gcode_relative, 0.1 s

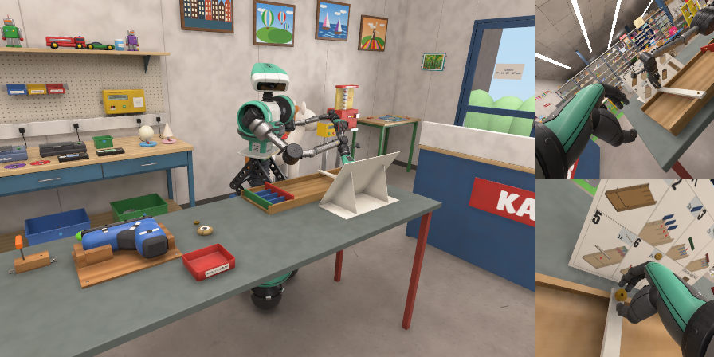R 558 -36 74, -1 0 -100, 69 -73 -1, 29, tips 11 24 123, 25 70 126, 5 67 125, -10 41 57, -22 41 52. L 399 363 244, 32 -47 -82, -47 68 -57, 50, tips 15 -14 124, 24 -79 125, 6 -79 125, -10 -40 66, -21 -39 59. Base. Camera 821 -1884 697, -37 87 -33, 92 39 2

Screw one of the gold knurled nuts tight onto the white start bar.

T1 G91 G1 X0.0 Y0.0 Z0.0 A0.0 B0.0 C0.0 S41.7
T1 M100 (thumb) 0.5 1.6 0.2
T1 M100 (middle) 0.1 -2.9 1.0
